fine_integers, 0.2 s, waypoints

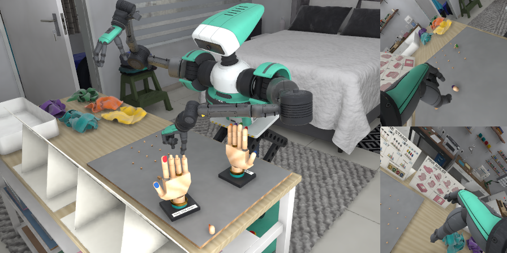R 461 -302 1193, 0 -1 -100, 100 0 0, 96, tips 15 -12 123, 21 106 124, 4 106 125, -13 107 122, -28 104 102. L 441 39 897, -1 -5 -100, 4 100 -5, 24, tips 15 -20 125, 15 -74 125, 6 -43 75, -10 -40 66, -22 -39 59. Base. Camera 1127 875 1512, -60 -67 -44, -72 69 -6
46107,-30181,119316,22188,22161,-82,9600,1493,-1203,12306,2112,10564,12424,394,10633,12532,-1255,10668,12163,-2815,10436,10223,44059,3935,89695,-617,-31342,755,2401,1458,-1960,12455,1488,-7396,12546,649,-4328,7453,-970,-4020,6606,-2165,-3899,5917,0,0,0

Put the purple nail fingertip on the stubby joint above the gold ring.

46149,-30216,119243,22218,22205,-1,9600,1492,-1200,12307,2112,10562,12425,393,10631,12533,-1256,10666,12164,-2816,10434,10224,43701,3111,87890,-2947,-31258,878,2405,1470,-1963,12456,1439,-7494,12611,645,-4329,7464,-973,-4026,6552,-2149,-3899,5921,53,-17,1
